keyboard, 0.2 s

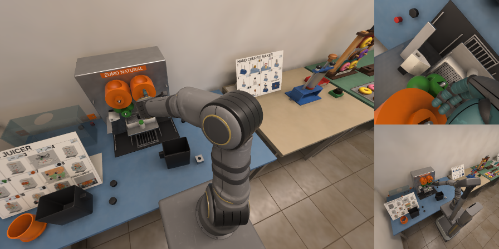R -193 446 537, -36 -2 93, -4 100 0, 53, tips 13 7 104, 18 72 105, 3 72 105. Base. Camera 784, 0 77 64, 100 0 0

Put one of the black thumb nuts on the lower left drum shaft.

> d1 s3 x1
